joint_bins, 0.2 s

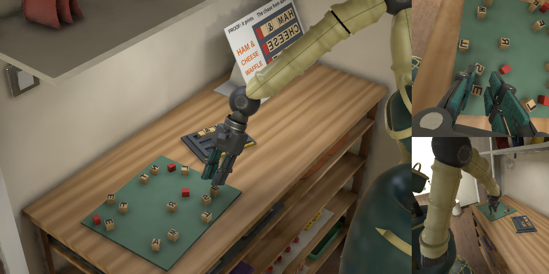R joints 161 16 24 124 9 -28 112, 598 -10 81, 12 49 -86, 97 -24 0, 26. Torso joints 367. Base. Camera -11 1078 1150, 41 -69 -60, -86 -51 0

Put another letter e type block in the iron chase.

125 128 128 128 128 130 126 68 128 128 128 128
